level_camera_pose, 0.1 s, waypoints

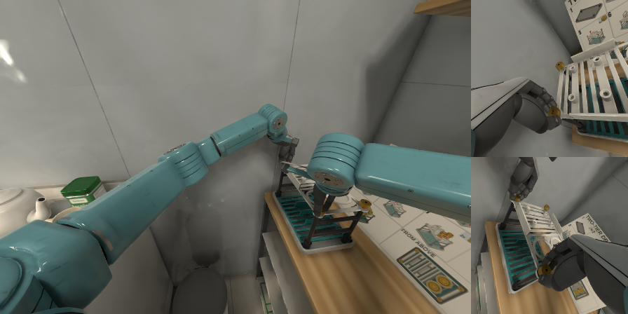R 225 322 297, 0 100 0, 74 0 68, 17, tips 14 29 124, 24 60 125, 6 62 125. L 190 322 525, 0 100 0, -70 0 -71, 17, tips 16 -31 124, 24 -63 126, 6 -61 125. Base. Head 34 29. Camera 507, 0 49 87, 100 0 0
R556580324500600500574500568017t500500500i500500500m500500500 L548581381500600500430500429017t500500500i500500500m500500500 B500500500 E500500

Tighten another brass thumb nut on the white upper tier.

R556580324500600500592500538003t504515496i499493498m500495498 L548581381500600500410500457003t501482494i498510497m499506498 E499501
